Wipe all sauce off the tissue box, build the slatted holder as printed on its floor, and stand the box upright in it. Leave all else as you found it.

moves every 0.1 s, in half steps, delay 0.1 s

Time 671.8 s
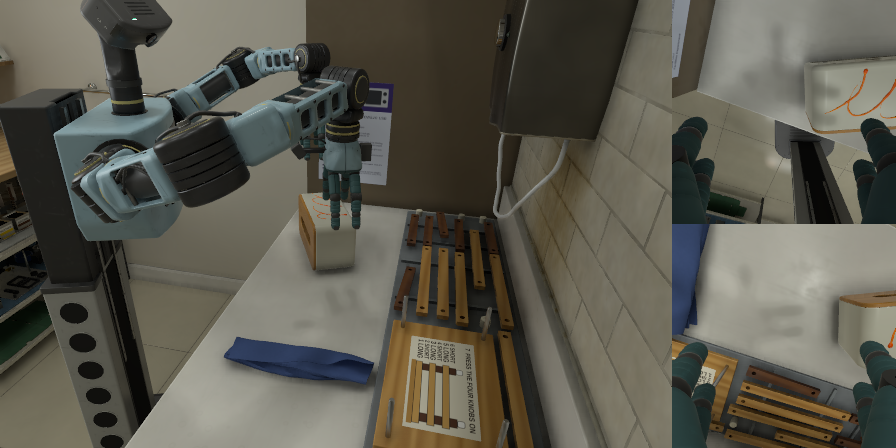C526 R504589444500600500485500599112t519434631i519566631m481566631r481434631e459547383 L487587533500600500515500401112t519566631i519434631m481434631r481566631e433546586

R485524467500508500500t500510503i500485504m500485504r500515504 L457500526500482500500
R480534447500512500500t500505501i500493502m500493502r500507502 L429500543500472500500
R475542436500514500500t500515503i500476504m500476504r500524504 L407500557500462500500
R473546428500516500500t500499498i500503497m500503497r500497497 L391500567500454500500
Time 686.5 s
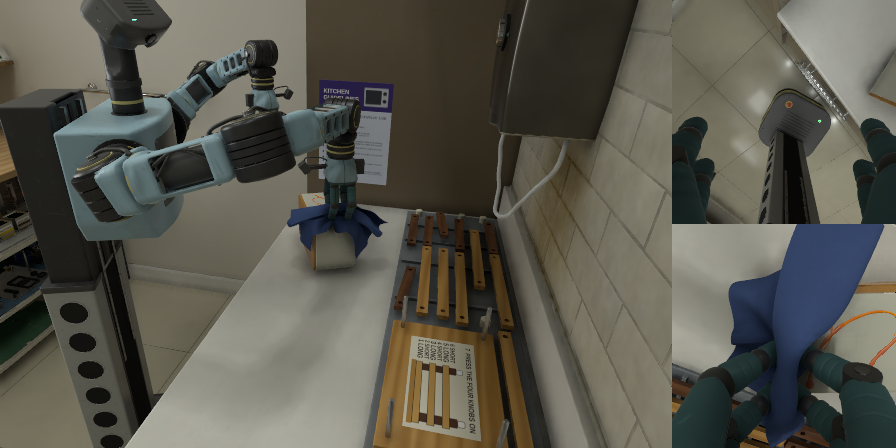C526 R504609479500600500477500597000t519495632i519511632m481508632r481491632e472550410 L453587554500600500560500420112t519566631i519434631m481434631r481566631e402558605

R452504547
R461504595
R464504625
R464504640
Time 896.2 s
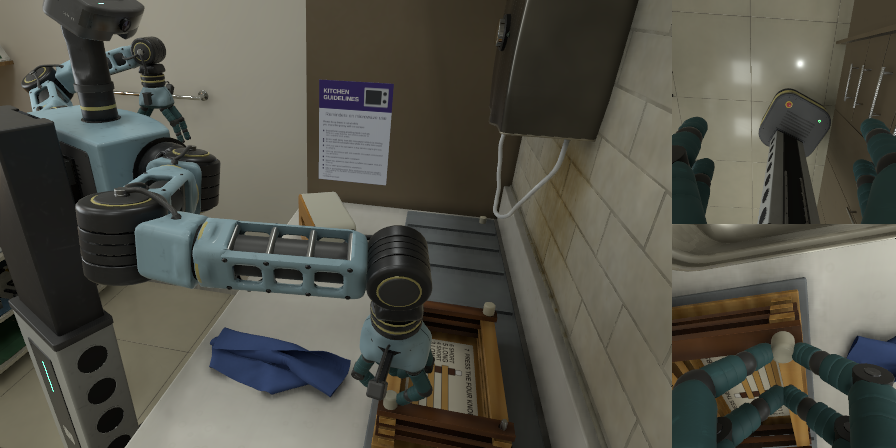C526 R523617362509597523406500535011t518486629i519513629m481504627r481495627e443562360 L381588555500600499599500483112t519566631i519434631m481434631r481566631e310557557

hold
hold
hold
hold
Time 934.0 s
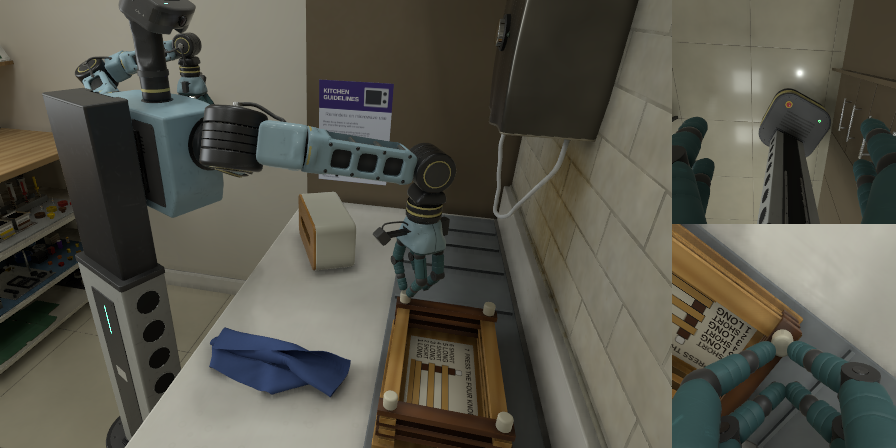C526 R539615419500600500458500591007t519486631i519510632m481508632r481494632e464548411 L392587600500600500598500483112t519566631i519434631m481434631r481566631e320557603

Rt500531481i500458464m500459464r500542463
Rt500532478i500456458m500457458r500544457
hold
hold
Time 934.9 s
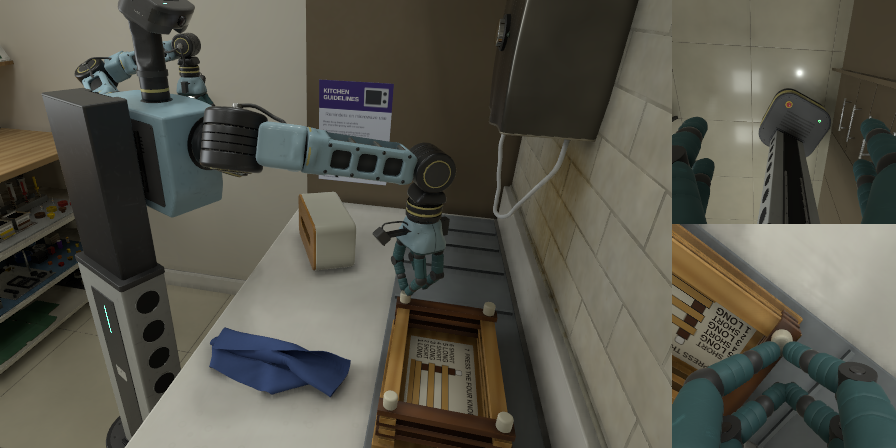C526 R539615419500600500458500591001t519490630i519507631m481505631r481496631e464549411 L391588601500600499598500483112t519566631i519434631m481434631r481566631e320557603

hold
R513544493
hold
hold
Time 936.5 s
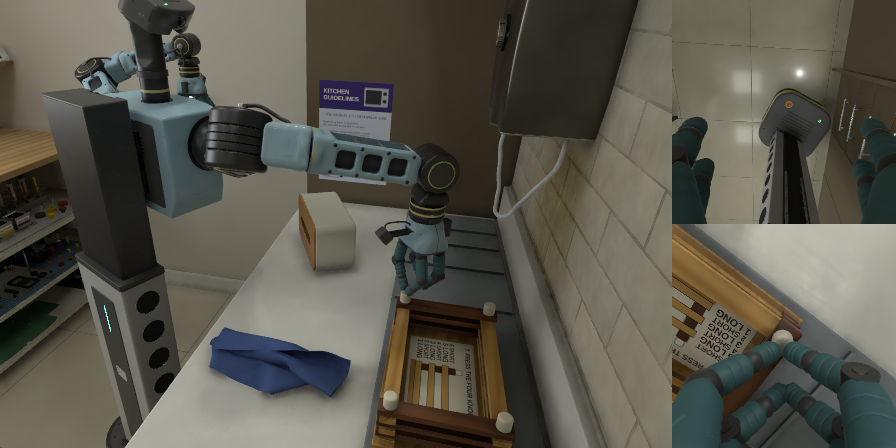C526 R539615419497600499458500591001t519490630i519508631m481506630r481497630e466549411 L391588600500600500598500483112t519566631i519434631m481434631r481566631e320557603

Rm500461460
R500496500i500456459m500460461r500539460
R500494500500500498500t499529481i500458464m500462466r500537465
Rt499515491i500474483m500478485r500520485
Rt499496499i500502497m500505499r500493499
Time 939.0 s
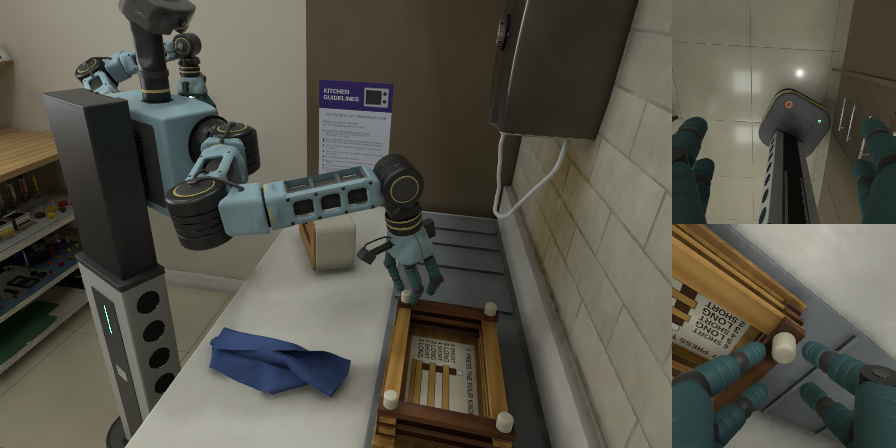C526 R539616418524597510457501590022t519480631i519519631m481518631r481481631e451575405 L392587600500600500598500483112t519566631i519434631m481434631r481566631e320557603

R498498500t500504500m500496500r500504500
Rt500504500
Rt500509496i500483493m500486494r500515494
Rt500519491i500467483m500472484r500529484
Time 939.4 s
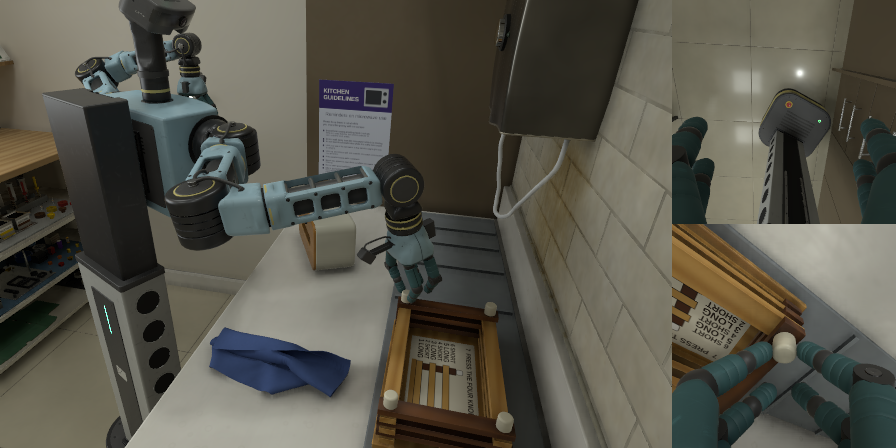C526 R539616418524597510457501590016t519485631i519517631m481513631r481487631e451575405 L392587600500600500598500483112t519566631i519434631m481434631r481566631e320557603

Rt500523487i500462476m500468478r500532478
Rt500521489i500465479m500476484r500524484
Rt500519490i500468481m500479486r500521486
Rt500518491i500469482m500480488r500520487
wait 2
R498494500t500518491i500470483r500519488
R498490500
R498488500
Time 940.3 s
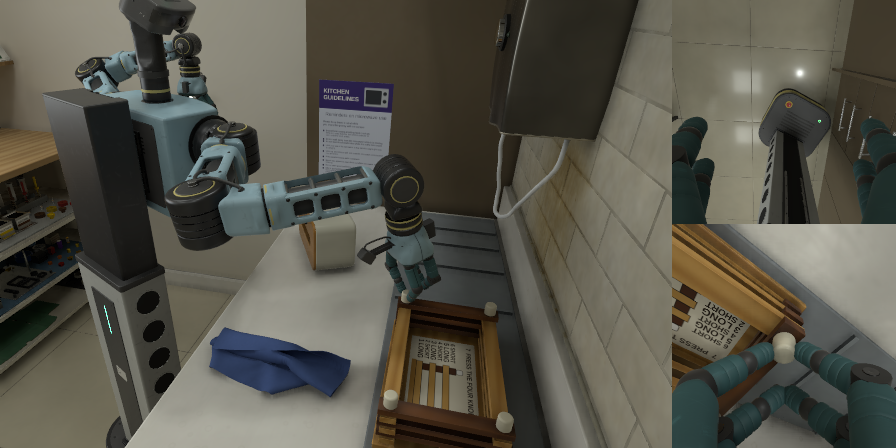C526 R539616418524597511457500590012t519486630i519514631m481505627r481495627e450575405 L392587600500600500598500483112t519566631i519434631m481434631r481566631e320557603

hold
hold
R496494501
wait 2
R496500501
R496504501t500514494i500476488m500485491r500515491
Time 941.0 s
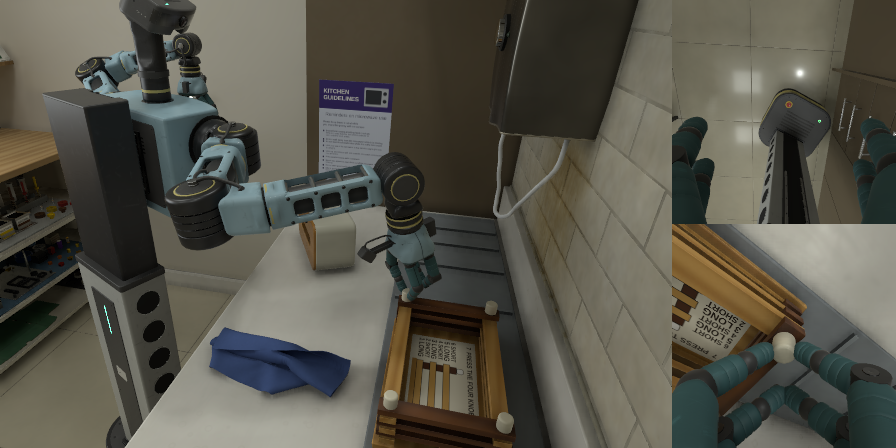C526 R539616418524597511457500590012t519486630i519514631m481505627r481495627e450575405 L392587600500600500598500483112t519566631i519434631m481434631r481566631e320557603

R496504501t500505498i500491497m500495497r500505497
Rt500499500i500501500m500501500r500499500
Rt500497500i500503500m500503500r500497500
Rt500495500i500505500m500505500r500496500
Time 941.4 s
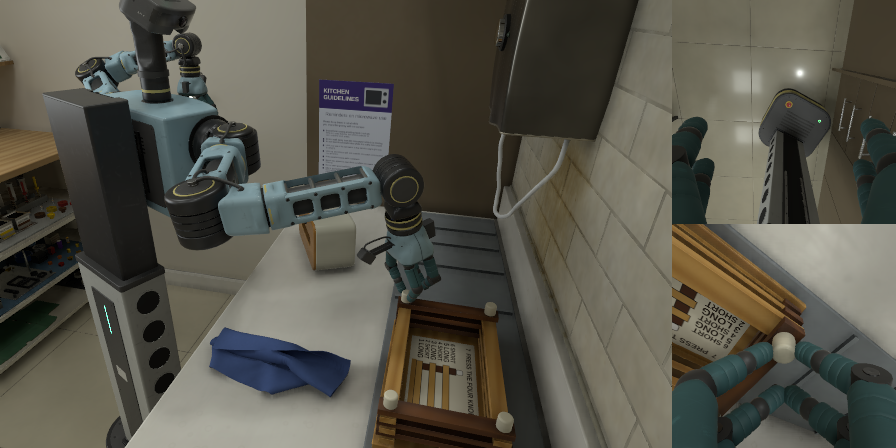C526 R539616418524597511457501590015t519485630i519515631m481507628r481494628e450575405 L392587600500600500598500483112t519566631i519434631m481434631r481566631e320557603

hold
Rt500499500m500506501r500493501
Rt500499500m500507502r500491502
R500496500t500499501i500501500m500508503r500491503
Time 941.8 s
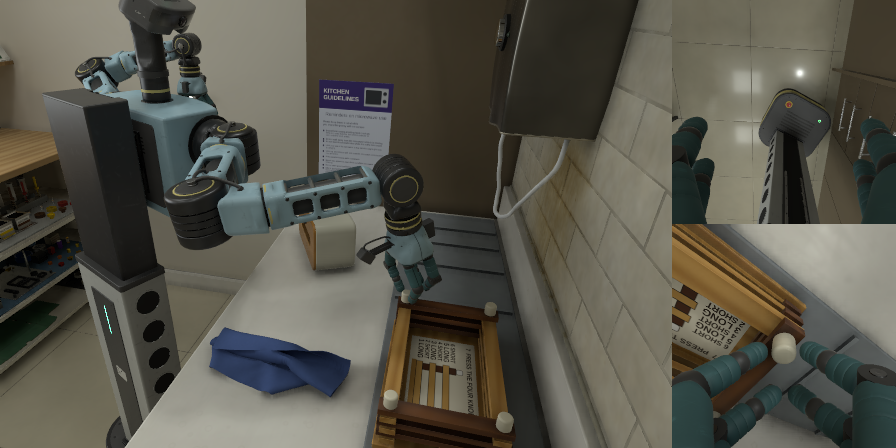C526 R538616418524597510457501590023t519480630i519520631m481512628r481489628e450575405 L392587600500600500598500483112t519566631i519434631m481434631r481566631e320557603

R500474500
R498446500m500505502r500496502
R495418507e512480499
R493400516t500499500i500501500r500498500e518478498
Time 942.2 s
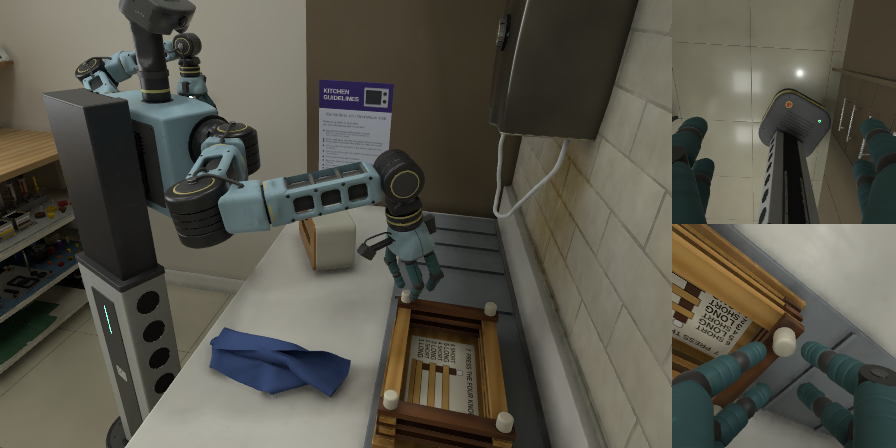C526 R539613418524597510457501590025t519479631i519521631m481519631r481481631e451574405 L392587600500600500598500483112t519566631i519434631m481434631r481566631e320557603

R491408533498492500500r500498500
R488424548498484500500t500499500i500502500m500502500r500498500
R487452556496472501500t500499500i500501500r500498500
R486470560494460501500t500498500i500502500m500503500r500498500
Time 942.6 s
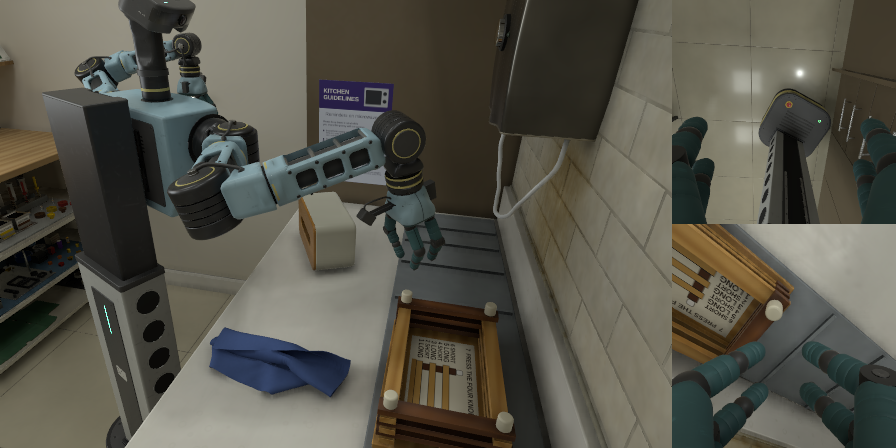C526 R537599422523597510454501589027t519478631i519522631m481521631r481479631e453570405 L392587600500600500598500483112t519566631i519434631m481434631r481566631e320557603

R484486569493454504500m500502500
R482494579492450502500t500498500i500502500m500502500r500498500
R480498588493450504500e527502502
R479500592492448502500t500498500i500502500m500502500r500498500
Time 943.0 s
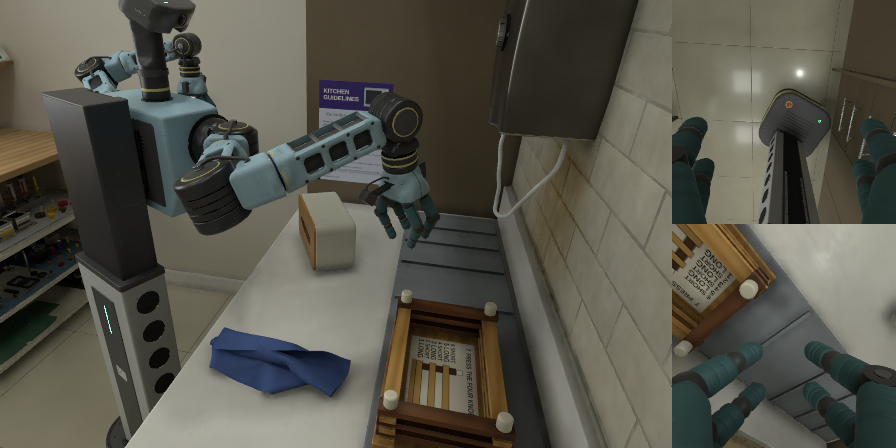C526 R535595433520597511435504576031t519476631i519524631m481524631r481477631e456569405 L392587600500600500598500483112t519566631i519434631m481434631r481566631e320557603

R477498595492448502500t500499500
R478500597492448502500t500498500i500502500m500502500r500498500
R477500595493450504500
R477500595493450504500t500498500i500502500m500502500r500498500
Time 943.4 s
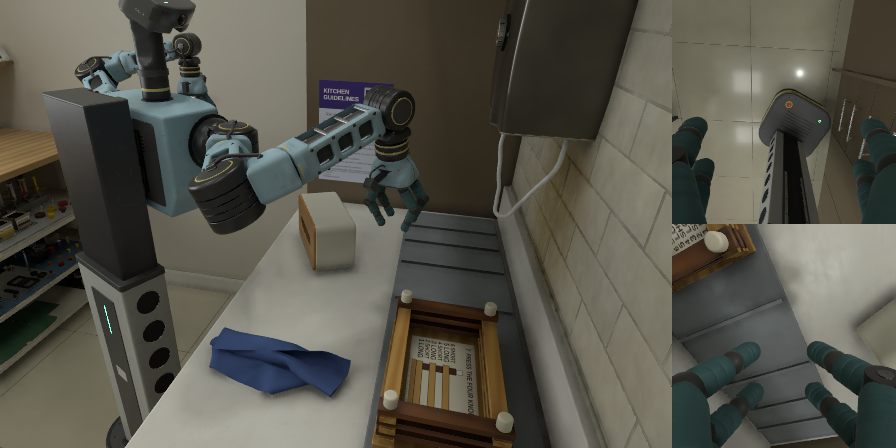C526 R532595448516598512416507554035t519474631i519525631m481525631r481475631e461568406 L392587600500600500598500483112t519566631i519434631m481434631r481566631e320557603

R477500595493450504500e559496516
R477498595492450502500t500498500i500502500m500502500r500498500e561492520
R477500595492450502500t500499500e562488522
R477498595494448501500t500498500i500502500m500502500r500498500e570490530
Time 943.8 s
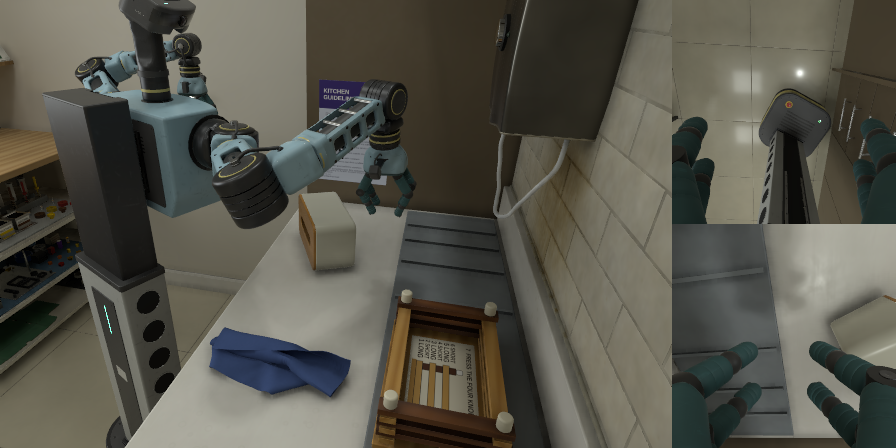C526 R528595464511599510404507529039t519472631i519527631m481527631r481473631e470567409 L392588600500600500598500483112t519566631i519434631m481434631r481566631e320557603

R477500595493448504500t500499500
R477500595493450504500t500498500i500502500m500502500r500498500
R477500595492450502500
R477500595494450501500t500498500i500502500m500502500r500498500
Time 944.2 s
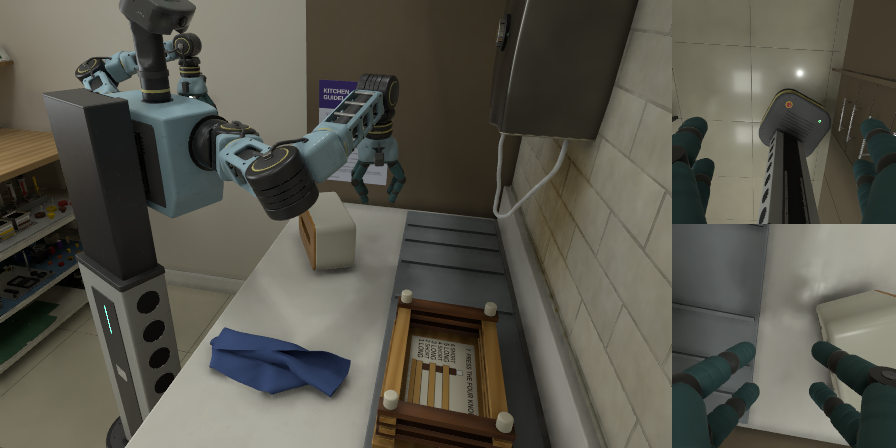C526 R525595479507599508400507500042t519471631i519529631m481529631r481471631e482565414 L392587600500600500598500483112t519566631i519434631m481434631r481566631e320557603

R477500595494450501500r500498500
R477500595495448503500t500498500i500502500m500502500r500497500
R477500595493450504500m500502500r500498500
R477500595492450502500t500498500i500502500m500502500r500498500
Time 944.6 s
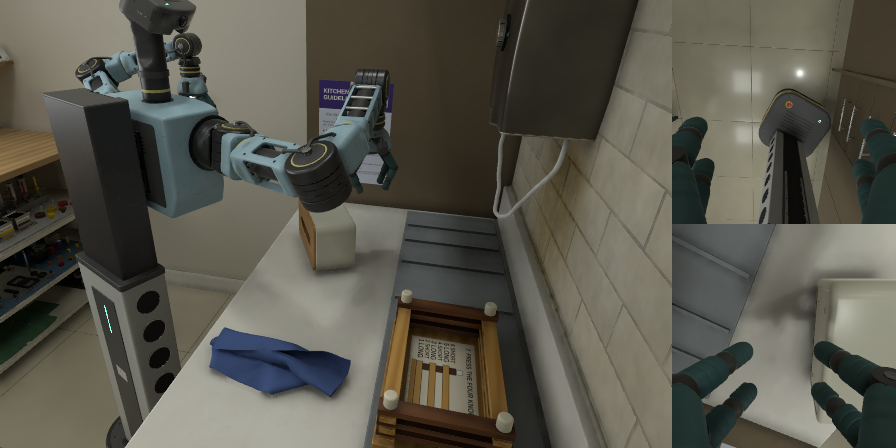C526 R522595494504600505404505472045t519469631i519531631m481530631r481469631e496566424 L392587600500600500598500483112t519566631i519434631m481434631r481566631e320557603

R478498589494454501500
R478498580494458501500
R484500561496466501500m500501500
R486500542498476500500
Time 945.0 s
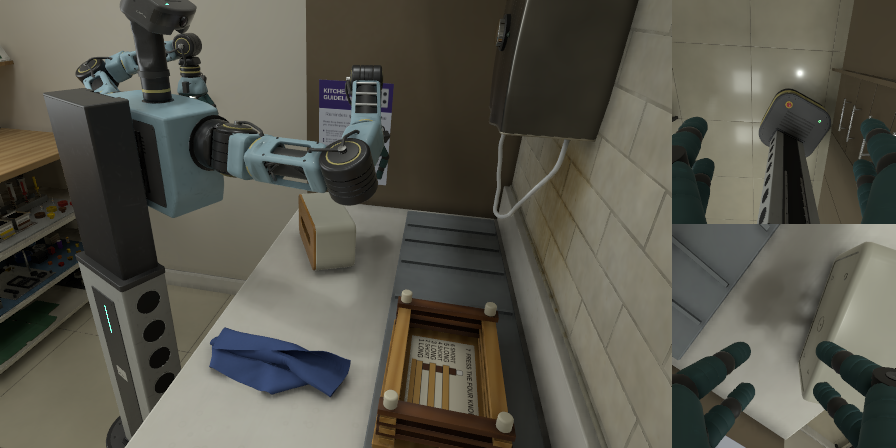C526 R519595509502600501415502448049t519467631i519532631m481532631r481468631e508569438 L392588601500600500598500483112t519566631i519434631m481434631r481566631e320557603

R492500522
R496498509500494500500
hold
hold
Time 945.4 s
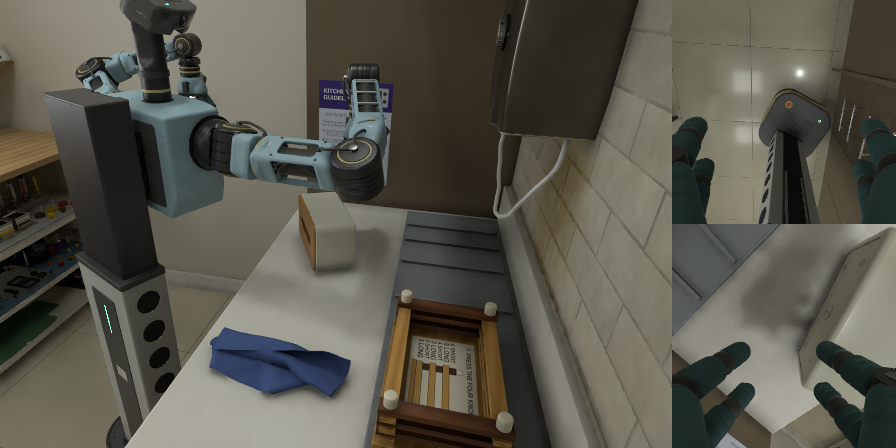C526 R517596515501600500421501439049t519467631i519532631m481532631r481468631e512570444 L392587600500600500598500483112t519566631i519434631m481434631r481566631e319557603

hold
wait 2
R497500497
hold
hold
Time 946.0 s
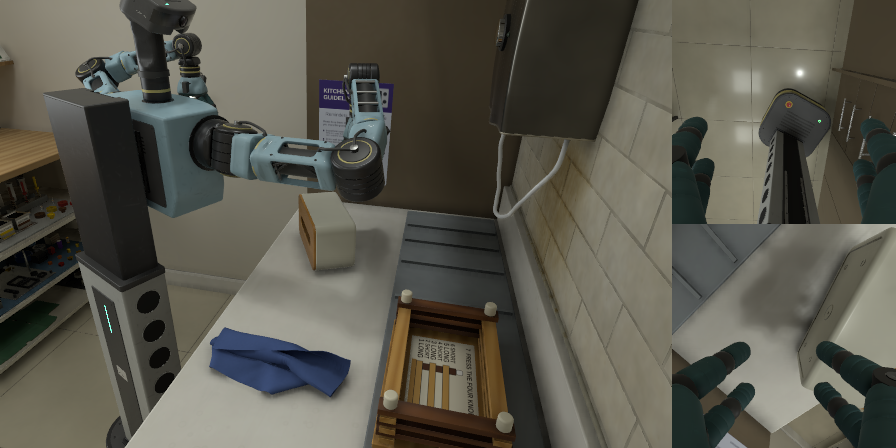C526 R517595515501600500421501439049t519467631i519532631m481532631r481468631e512571445 L392587600500600500598500483112t519566631i519434631m481434631r481566631e320557603

hold
B499500499
B495498490
B488494473
B479489456
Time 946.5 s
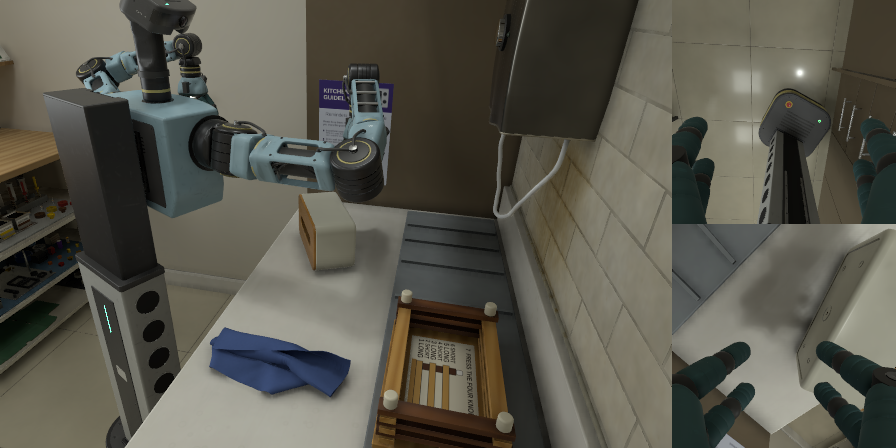C526 R517596513501600500420501440049t519467631i519532631m481532631r481468631e511570442 L393588600500600499598500482112t519566631i519434631m481434631r481566631e320557603

B473487444
B471486440
B473488444
B479490455
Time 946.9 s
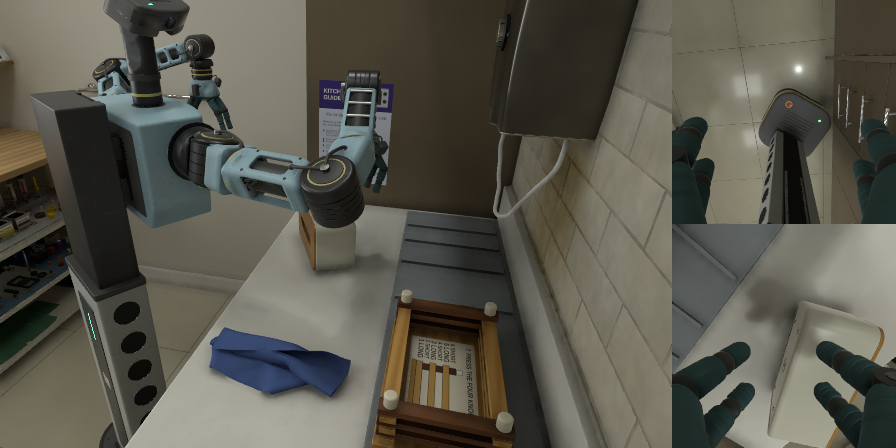C526 R515595481501600500412501453049t519467631i519532631m481532631r481468631e498570413 L406587586500600500594500467112t519566631i519434631m481434631r481566631e335557601

B487494472
B495497487
B495495486
B490488470
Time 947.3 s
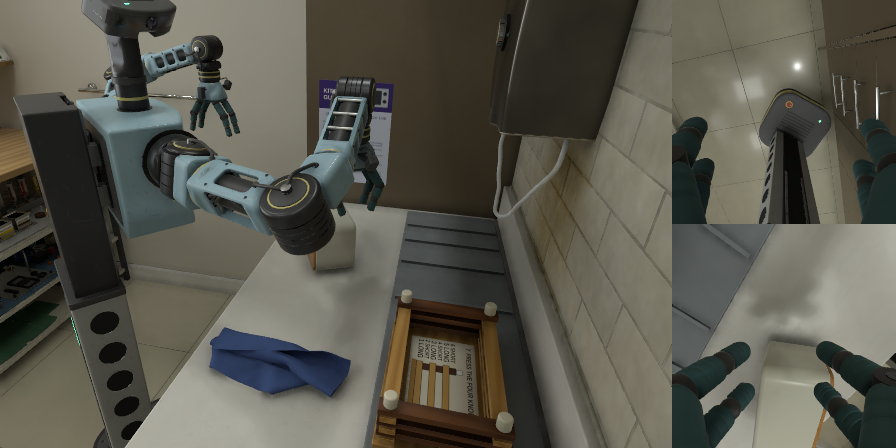C526 R511595462501600500408501461049t519467631i519532631m481533631r481468631e488571397 L412587578500600500591500458112t519566631i519434631m481434631r481566631e343557600

B484482453
B480478443
B478477440
B480479445
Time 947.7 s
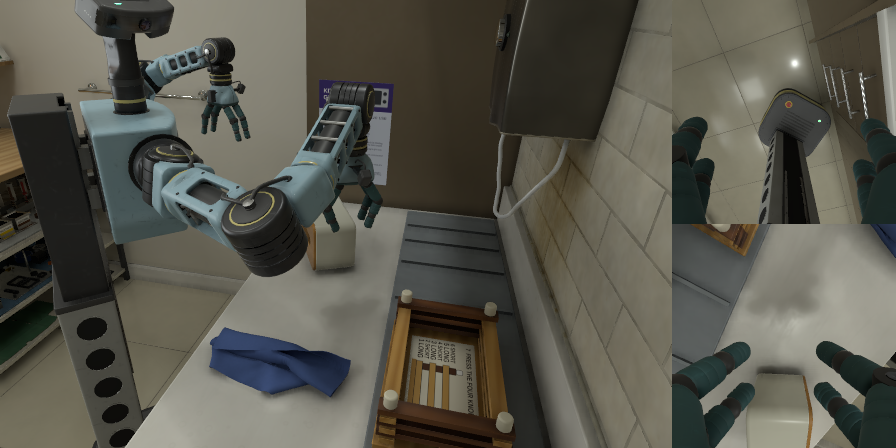C526 R508596438501600499404501473049t519467631i519532631m481533631r481468631e475570375 L424588566500600500585500447112t519566631i519434631m481434631r481566631e358557595

B485485457
B491491475
B496496489
R500498506 B498494488
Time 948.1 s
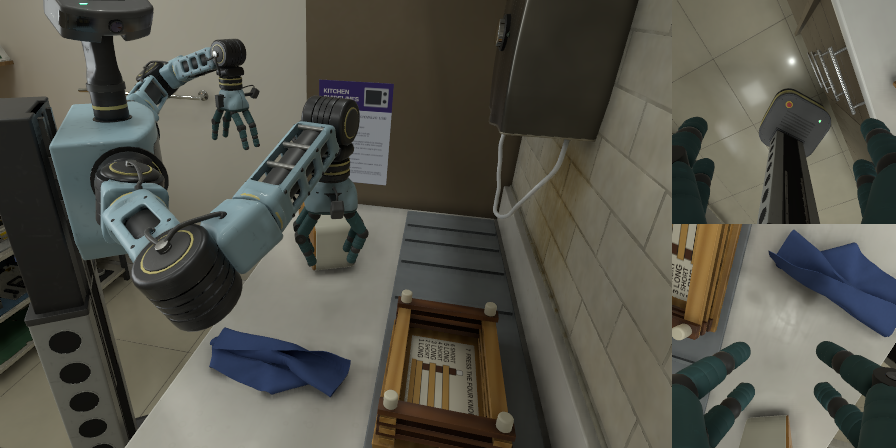C526 R499596412501600500401501486049t519467631i519532631m481533631r481468631e460571355 L433587549500600500577500436112t519566631i519434631m481434631r481566631e372557588

B497487475
B494479459
B491472446
B489467437
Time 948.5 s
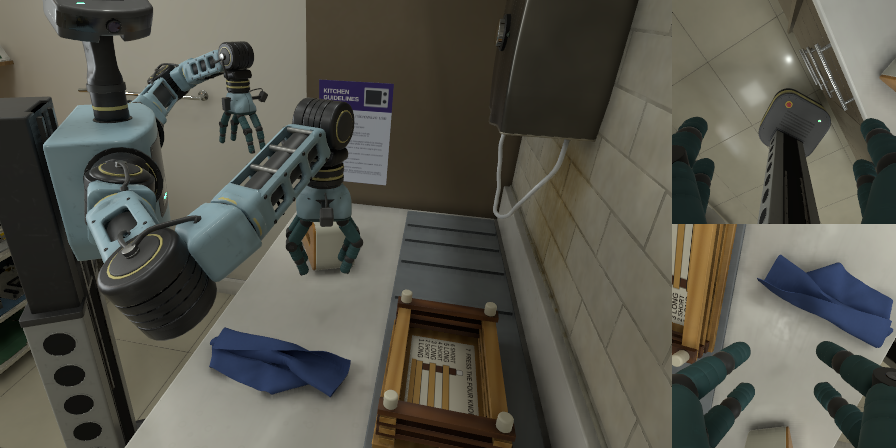C526 R497595401501600499400501493049t519467631i519532631m481533631r481468631e453570344 L440588542500600499572500431112t519566631i519434631m481434631r481566631e382557583

B488464431
B488464428
B488464428
B488466432
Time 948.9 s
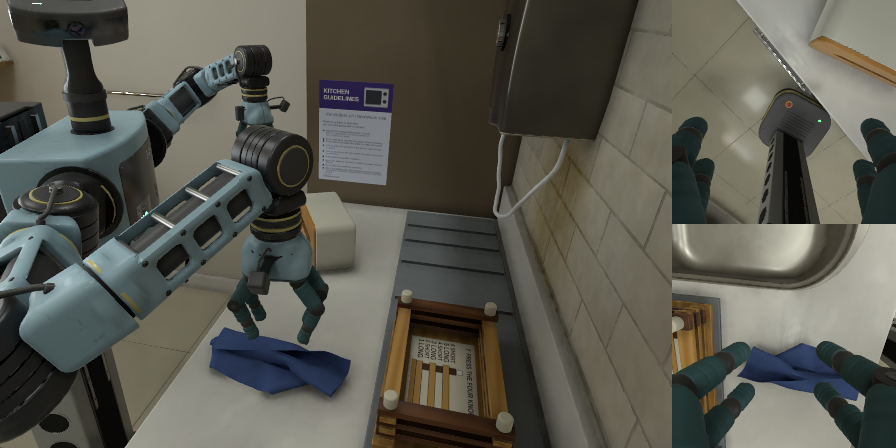C526 R482596361501600499401501514049t519467631i519532631m481533631r481468631e428570316 L456587511499600500557500418112t519566631i519434631m481434631r481566631e407557565

B489469439
B491474449
B494480461
B497488475
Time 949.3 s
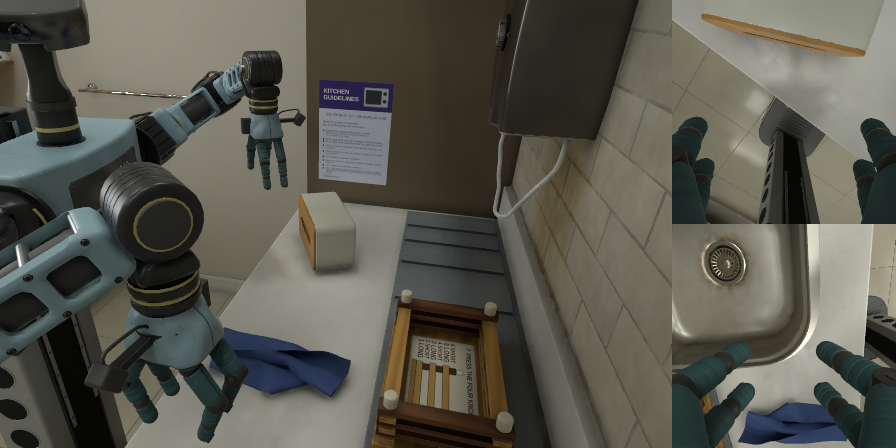C526 R462596329501600499405501532049t519467631i519532631m481533631r481468631e400570296 L464587482500600500540501408112t519566631i519434631m481434631r481566631e426557544

B499495490
hold
hold
hold
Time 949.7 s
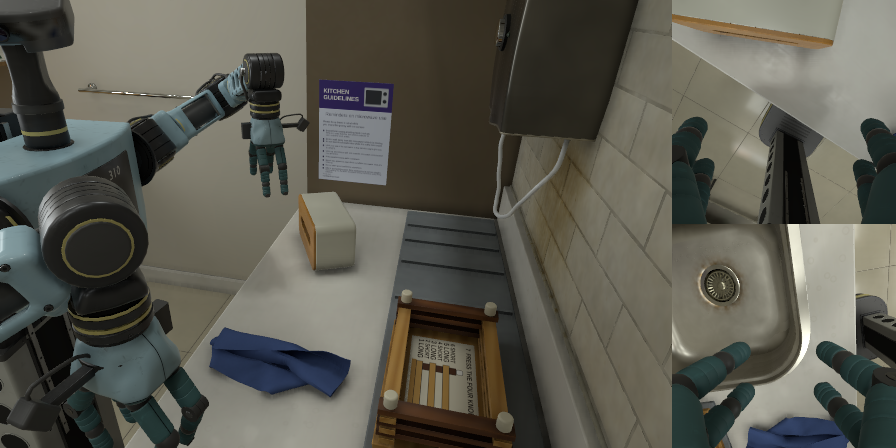C526 R457596324500600499407501536049t519467631i519532631m481533631r481468631e394571292 L466588475499600500536500407112t519566631i519434631m481434631r481566631e430557539

hold
hold
hold
hold
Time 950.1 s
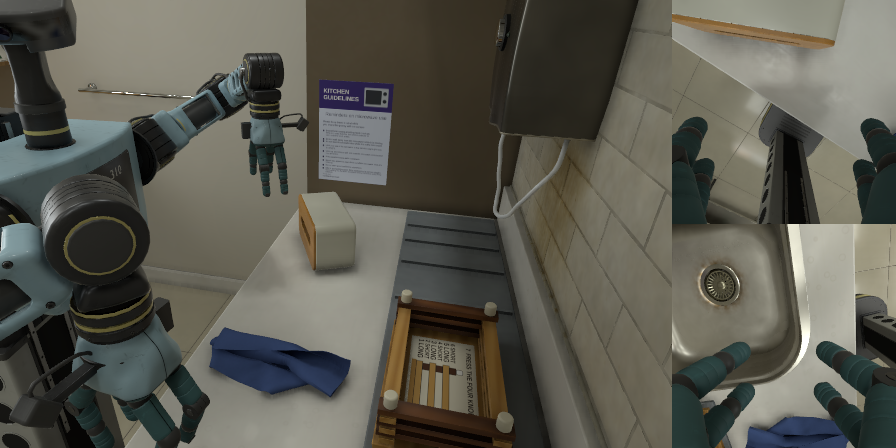C526 R457596323501600499407501536049t519467631i519532631m481533631r481468631e394570292 L466587475500600500536500407112t519566631i519434631m481434631r481566631e431557539

hold
hold
hold
E501500
E513500
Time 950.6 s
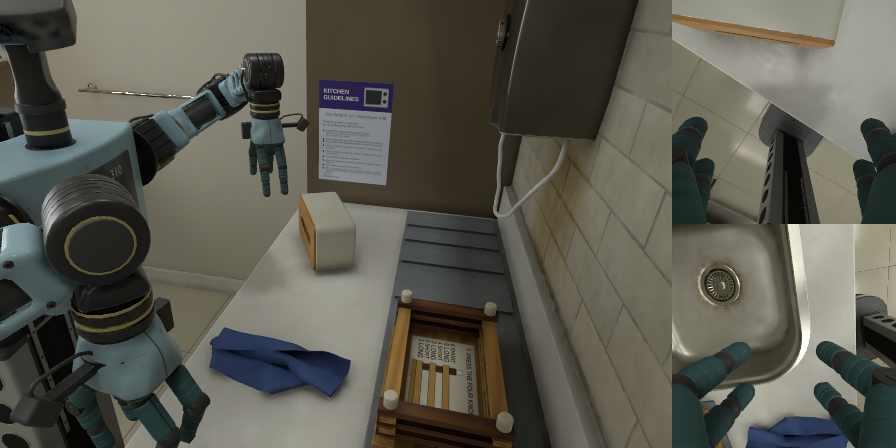C526 R457596324500600499407501536049t519467631i519532631m481533631r481468631e394570292 L466587476500600500536500407112t519566631i519434631m481434631r481566631e431557539

E536501
E567503
E597504
E624505
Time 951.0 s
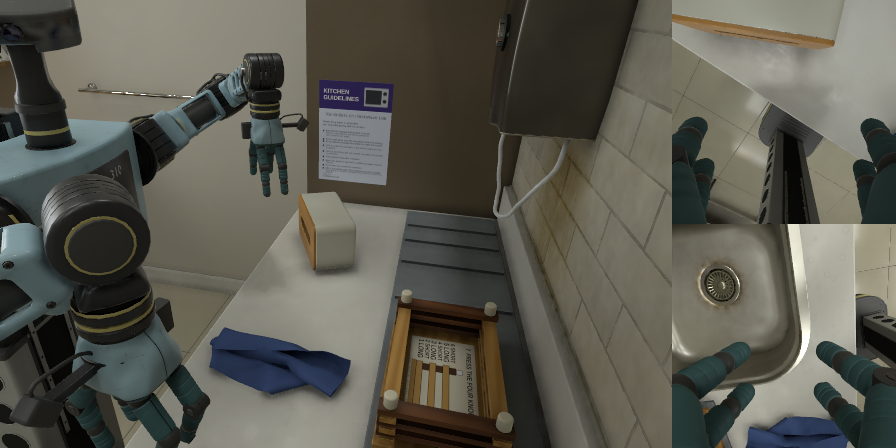C526 R457596324500600499407501536049t519467631i519532631m481533631r481468631e394570292 L466587476500600500536500407112t519566631i519434631m481434631r481566631e431557539

E644506
E657507
E662507
E659507
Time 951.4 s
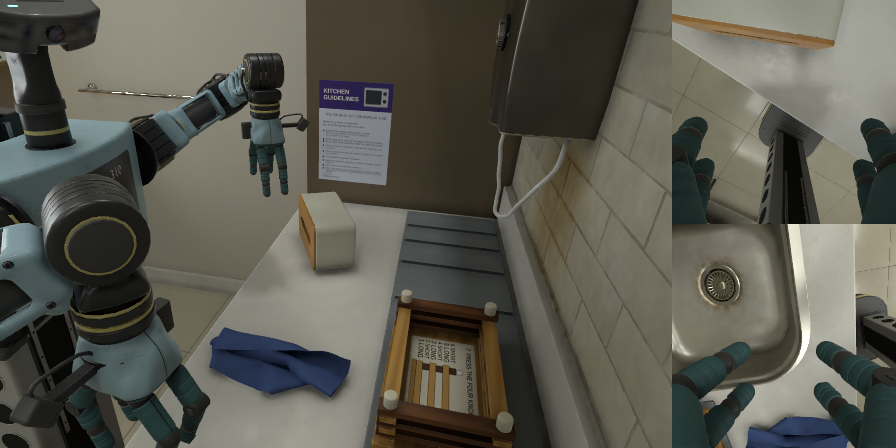C526 R457596324500600499407501536049t519467631i519532631m481533631r481468631e394570292 L466587476500600500536500407112t519566631i519434631m481434631r481566631e431557539

E647506
E627505
E601504
E569503
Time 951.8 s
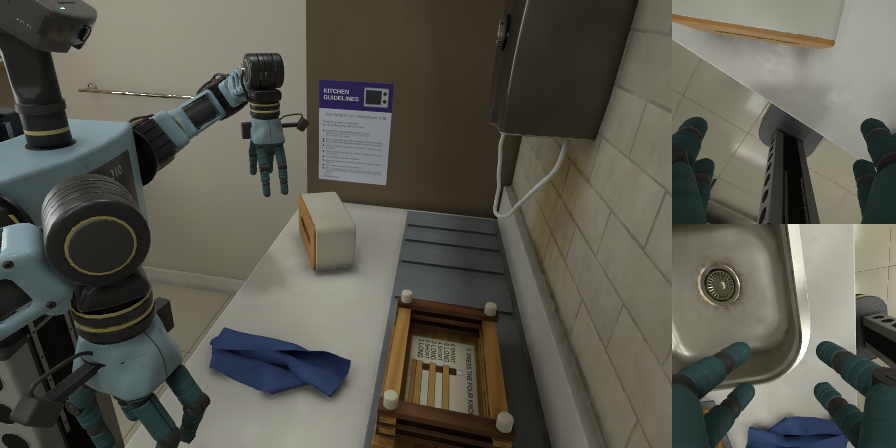C526 R457596324500600499407501536049t519467631i519532631m481533631r481468631e394570292 L466587476500600500536500407112t519566631i519434631m481434631r481566631e431557539

hold
hold
hold
hold
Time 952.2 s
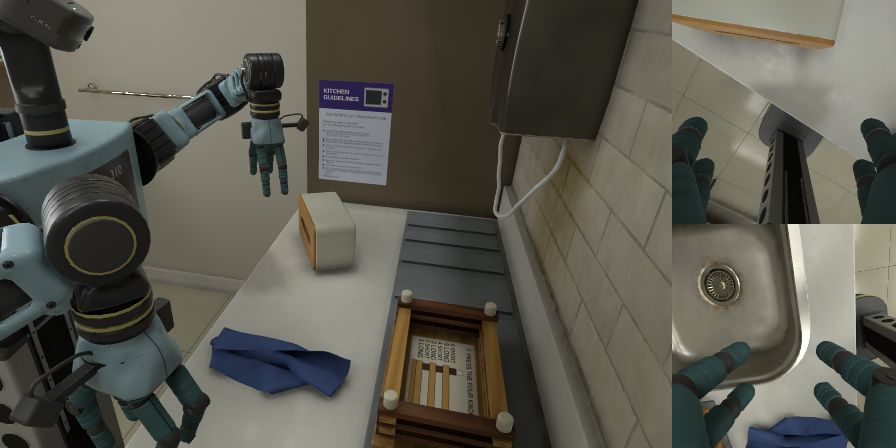C526 R457596324500600499407501536049t519467631i519532631m481533631r481468631e394570292 L466587476500600500536500407112t519566631i519434631m481434631r481566631e431557539

hold
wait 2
R514504520502496494500 L506508517491492496500t500498501i500504501m500504501r500496501
R529510541504490489500t500501500i500498500m500498500r500502500 L514516535481484493500t500489504i500517505m500517505r500483505
R551516569510484480500t500505499i500493499m500493499r500507499 L521524553474476490500t500495500i500505500m500505500r500495500
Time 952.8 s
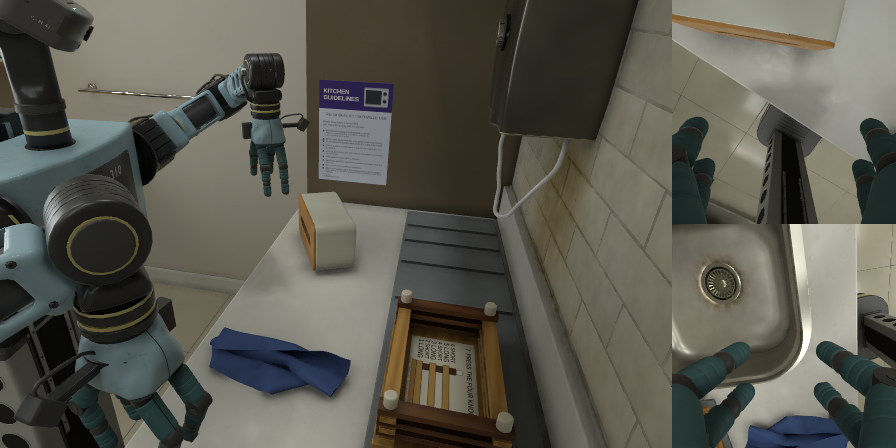C526 R458596325502600500406502535049t519467631i519532631m481532631r481468631e394571292 L466588476500600498538498408112t519565632i519436632m481436632r481564632e430558539

R566520591512480475500t500501500i500499500m500499500r500501500 L523530562468472488500t500493499
R578524605513478471500t500506499i500492498m500492498r500508498 L522532566466470487500t500501497i500497497m500497497r500503497
R581528612514476469500t500501500i500499500m500499500r500501500 L519534567467468485500t500498499i500506499m500506499r500494499
R580528616517474468500i500501500m500501500r500499500 L512536569467468485500t500496499i500503499m500503499r500497499
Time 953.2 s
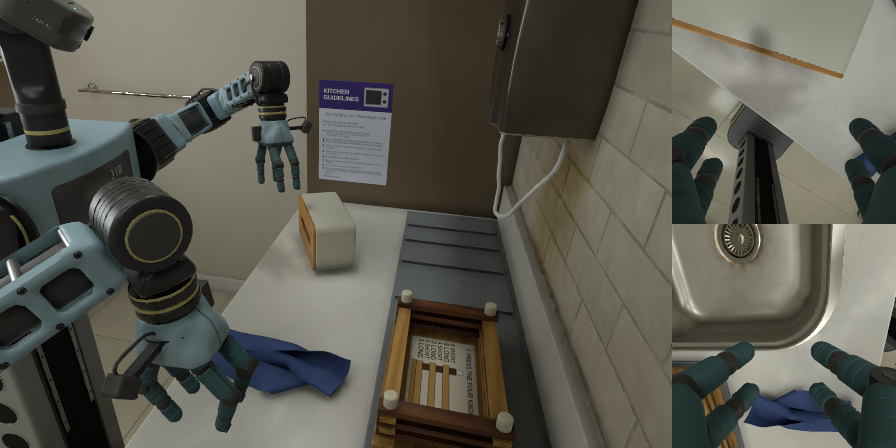C526 R469599339514599506404512525039t519472631i519527630m481527630r481473630e402573293 L470593486508598481551479416101t519558631i519441632m481441632r481559631e418568545

R576526621517474466500t500500501i500502501m500502501r500498501 L506538569467468485500t500495500i500509500m500509500r500491500
R567524626517474466500 L499538570465470485500t500495500i500504500m500504500r500496500e396576492
R563524631517474466500i500499500r500501500 L493538570464470486500t500495500i500504500m500504500r500496500
R558524634517474466500t500504499i500493499m500493499r500507499e562528534 L491536569464468486500t500495500i500504500m500504500r500496500
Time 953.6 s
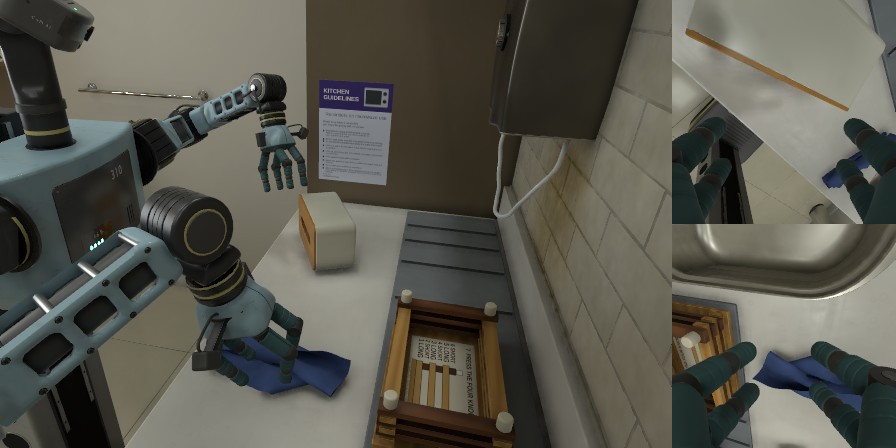C526 R482604358529594517405527513040t519472631i519528631m481528631r481472631e413577297 L472599496520591465562460432088t519552631i519448631m481448631r481552631e401580546

R554522634517474466500t500502500i500499500m500499500r500501500 L491534569466468487500t500495500i500510500m500510500r500490500
R547520636517474466500t500505499i500494499m500494499r500506499 L490532567466468487500t500495500i500504500m500504500r500496500e415560463
R539518639517474466500t500501500i500499500m500499500r500500501 L490528567467468485500t500490500i500508500m500508500r500491500e423556460
R529516642518474464500i500501500 L491524567465468485500t500495500i500504500m500504500r500496500e437554459
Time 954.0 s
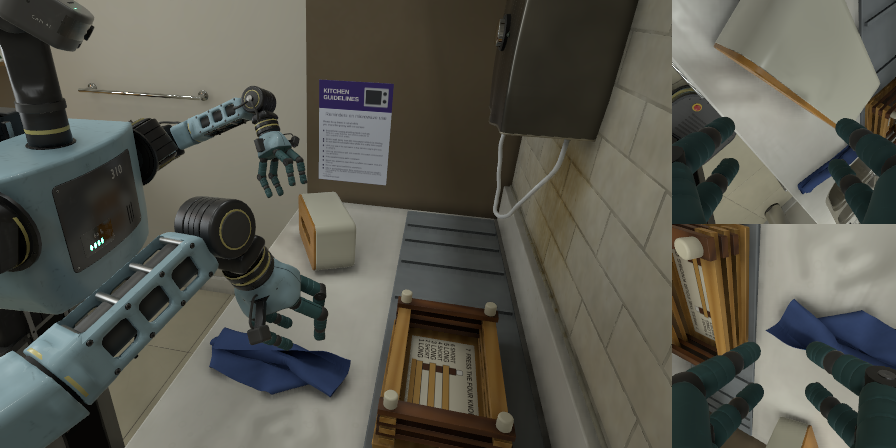C526 R491607380542586530410543503032t519476631i519524631m481524631r481476631e424582303 L471604507534581452568444453075t519546631i519455631m481455631r481545631e385590541

R520514645518474464500t500500501i500500501r500500501 L493520570466468487500t500495500i500509500m500509500r500491500e447548460
R511512645519472462500t500501500 L494518577466470487500t500495500i500504500m500504500r500496500e460544463
R504510647519472462500t500501500i500500501 L496516582466470487500t500490500i500509500m500509500r500491500e472538468
R498506645519470462500t500505499i500494498m500494499r500508498 L502514591464468486500t500491499i500512498m500512498r500488498e482534474
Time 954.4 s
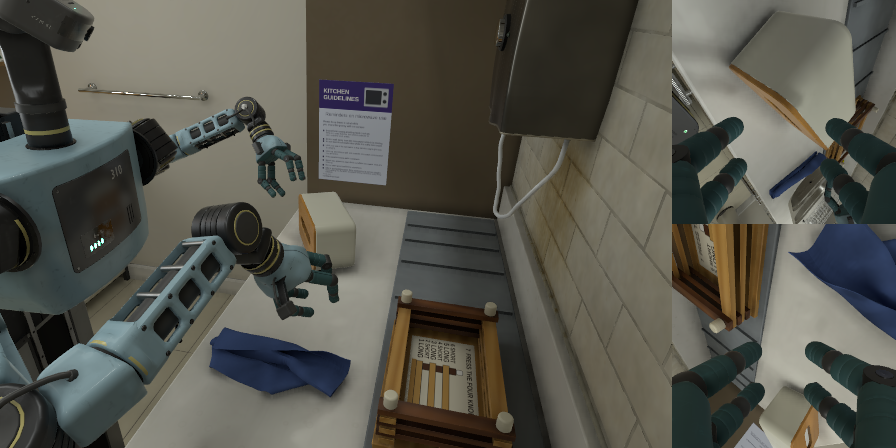C526 R495609404551573544420559495031t519476631i519524631m481524631r481476632e433588312 L471607519549568445569432478060t519538631i519462631m481462631r481538631e376599535

R494504645519470462500t500502500i500498500m500497501r500502500 L505512594464468486500t500482496i500528493m500528493r500472493e493530480
R490502644519470460500t500505498i500490497m500492498r500509497 L510516587466468487500t500495500i500505500m500505500r500495500
R487502641519470460500t500501500i500499500m500499500r500500501 L511522573468470488500t500496500i500506500m500506500r500495500
R490508627519470462500t500504499i500494498m500494498r500507498 L515530551478478491500t500487497i500517495m500517495r500483495e498510493
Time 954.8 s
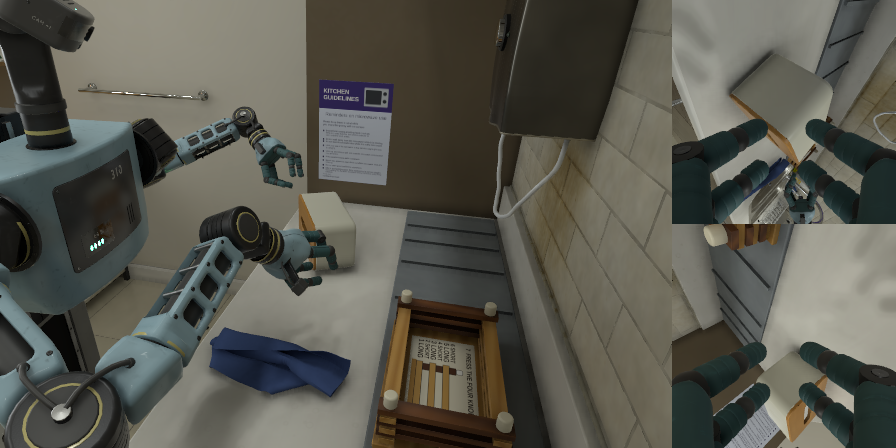C526 R495610428556557560435575490021t519480630i519518630m481519630r481482630e439595323 L473609534563552442566425504030t519525630i519479629m481479629r481521629e374604531

R495520614517474466500t500501501i500501501m500500501r500499501 L519538533488486493500t500497501i500502501m500502501r500498501e501496503
R507544599511482476500t500505499i500491498m500491498r500510497 L525548512t500499502i500498502m500498502r500501502e500482511
R516562587t500501501i500501501m500500501r500499501 L527554497t500498500i500504500m500504500r500497500e501478513
R519566567t500505499i500493498m500493498r500508498 L524554488500498500500t500485494i500522490m500522490r500478490e499476513
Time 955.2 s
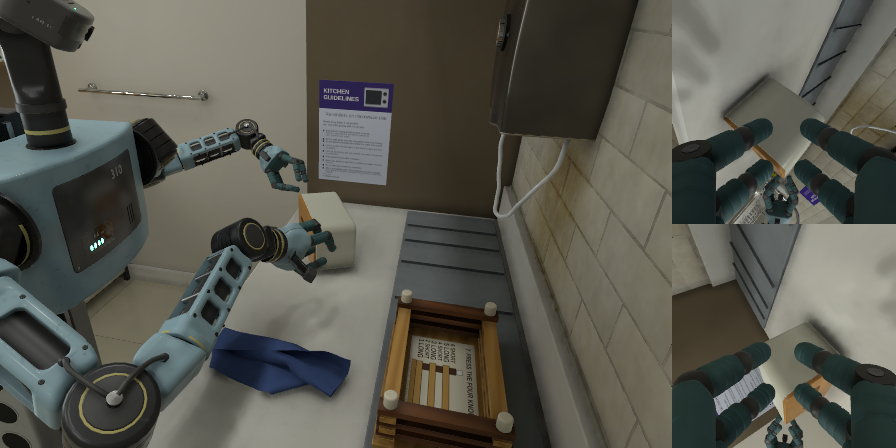C526 R495614446556543571450586488014t519484630i519514629m481514629r481487629e442603333 L476616539569545443562423515021t519520631i519483630m481483630r481517630e374604531

R518560548501498496500t500499501i500504502m500503502r500496502 L521548484t500497499i500504499m500504499r500496499e501476513
R512540526 L511532487t500490497i500514494m500514494r500486494e500482511
L505516491t500506504i500487506m500489505r500511505
hold
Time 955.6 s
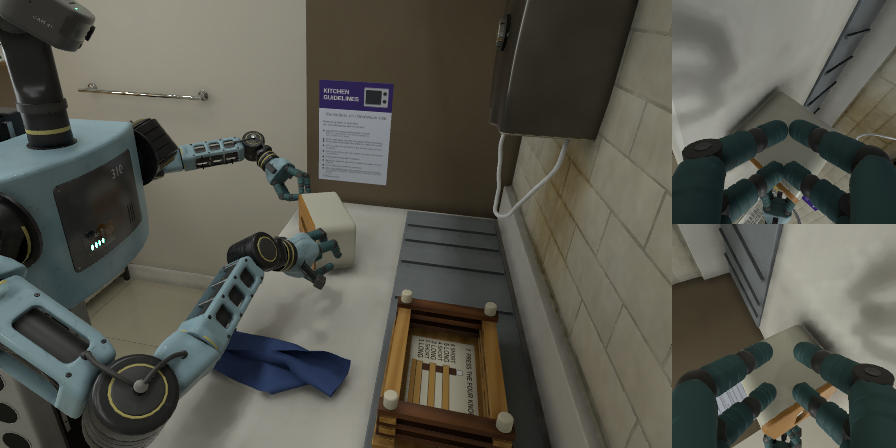C526 R498622454556541572451587488016t519484631i519516631m481515631r481485631e443608342 L480623537569545444563423515000t519510627i519496626m481494627r481506627e374601533

Lt500507503r500510504
R499500497m500501500r500499500
hold
hold
hold
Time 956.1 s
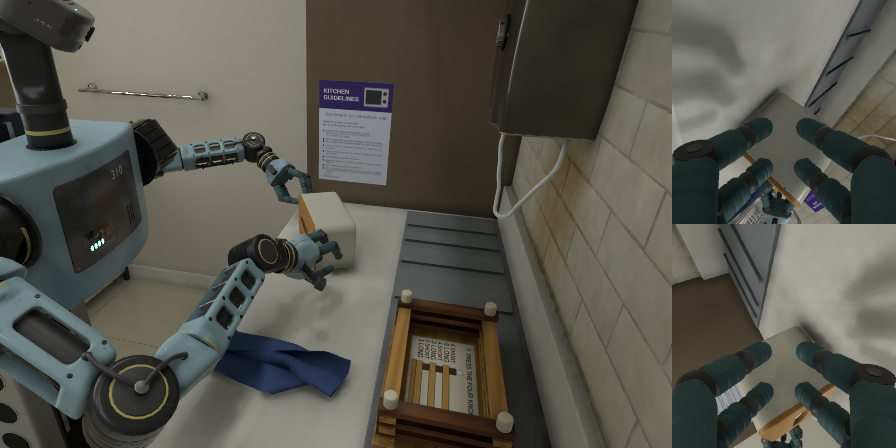C526 R498623454556541572451587488017t519483631i519517631m481517631r481483631e443609343 L480624537569545444563423515018t519517631i519483631m481483631r481517631e374600533

R500498496 L498498495
hold
hold
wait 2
R503510514 L508510484
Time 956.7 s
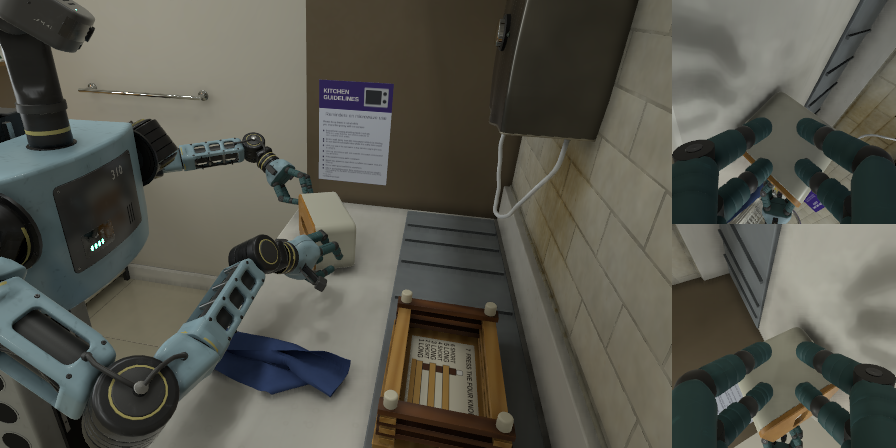C526 R498623454556541572451587488018t519483631i519517631m481517631r481483631e443608342 L480624537569545444563423515018t519517631i519483631m481483631r481517631e373600533

R508522531 L518522470e509496505
R510530540 L526530461e511486511
R510530542 L525530462e511488511
R505520536 L518520464e508492507
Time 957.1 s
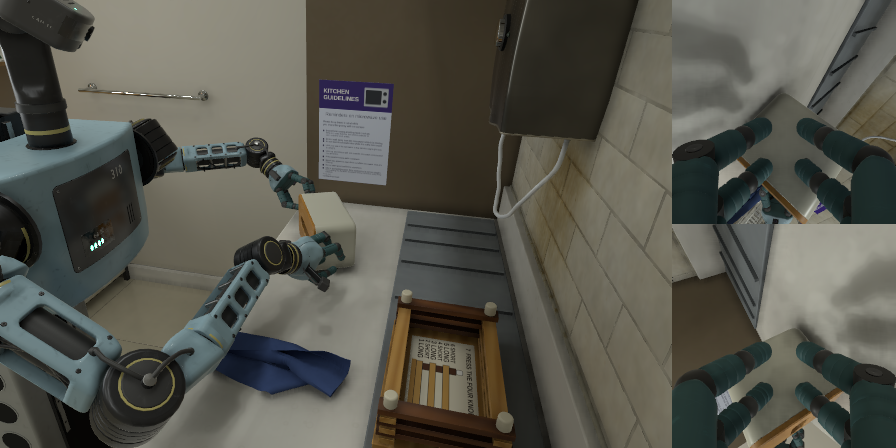C526 R500627459556541572451587488018t519483631i519517631m481517631r481483631e443610346 L483627533569545444563423515018t519517631i519483631m481483631r481517631e374600534

R499510532 L510510468e503496503
R493504523 L504502472
R492498516499500502500 L503496475
R489486500499502508500 L501482468500502506500
